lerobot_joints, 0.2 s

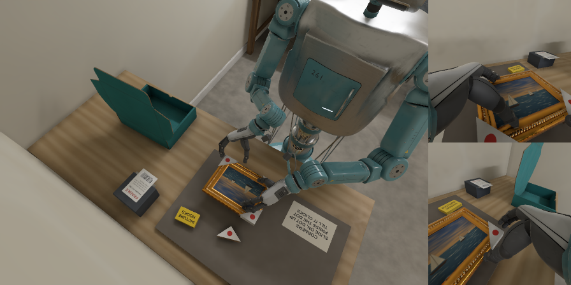R joints 23 6 -41 109 -25 -103 109, 483 -112 102, 45 24 -86, 40 -92 -5, 77, tips 15 1 125, 21 92 125, 4 92 126. L joints 28 17 -38 94 19 -46 64, 545 28 92, 16 -65 -74, -98 -16 -8, 96, tips 15 13 121, 21 -104 125, 4 -107 125. Torso joints 398. Base. Camera 850 139 922, -38 -37 -85, -68 73 -1
{"right_j1.pos": 22.8, "right_j2.pos": 6.0, "right_j3.pos": -41.1, "right_j4.pos": 108.8, "right_j5.pos": -25.1, "right_j6.pos": -102.7, "right_j7.pos": 109.0, "right_grip.pos": 80, "right_thumb_x.pos": 14.7, "right_thumb_y.pos": 0.7, "right_thumb_z.pos": 124.5, "right_index_x.pos": 21.1, "right_index_y.pos": 92.4, "right_index_z.pos": 125.2, "right_middle_x.pos": 4.3, "right_middle_y.pos": 92.4, "right_middle_z.pos": 125.5, "left_j1.pos": 28.1, "left_j2.pos": 17.1, "left_j3.pos": -38.0, "left_j4.pos": 94.3, "left_j5.pos": 19.1, "left_j6.pos": -46.5, "left_j7.pos": 63.7, "left_grip.pos": 100, "left_thumb_x.pos": 14.7, "left_thumb_y.pos": 12.8, "left_thumb_z.pos": 120.9, "left_index_x.pos": 21.2, "left_index_y.pos": -104.4, "left_index_z.pos": 124.7, "left_middle_x.pos": 4.2, "left_middle_y.pos": -106.8, "left_middle_z.pos": 125.0, "t1.pos": 398.0, "forward.pos": 0.0, "left.pos": 0.0, "turn_left.pos": 0.0}

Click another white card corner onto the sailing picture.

{"right_j1.pos": 24.6, "right_j2.pos": 2.2, "right_j3.pos": -41.5, "right_j4.pos": 106.4, "right_j5.pos": -25.6, "right_j6.pos": -104.1, "right_j7.pos": 109.0, "right_grip.pos": 80, "right_thumb_x.pos": 14.8, "right_thumb_y.pos": 0.8, "right_thumb_z.pos": 124.5, "right_index_x.pos": 21.2, "right_index_y.pos": 92.1, "right_index_z.pos": 125.3, "right_middle_x.pos": 4.4, "right_middle_y.pos": 91.9, "right_middle_z.pos": 125.5, "left_j1.pos": 28.1, "left_j2.pos": 17.2, "left_j3.pos": -38.1, "left_j4.pos": 93.7, "left_j5.pos": 19.5, "left_j6.pos": -46.6, "left_j7.pos": 63.5, "left_grip.pos": 100, "left_thumb_x.pos": 16.7, "left_thumb_y.pos": 8.8, "left_thumb_z.pos": 121.9, "left_index_x.pos": 21.1, "left_index_y.pos": -105.4, "left_index_z.pos": 124.4, "left_middle_x.pos": 1.5, "left_middle_y.pos": -104.8, "left_middle_z.pos": 126.1, "t1.pos": 397.8, "forward.pos": 0.0, "left.pos": 0.0, "turn_left.pos": 0.0}
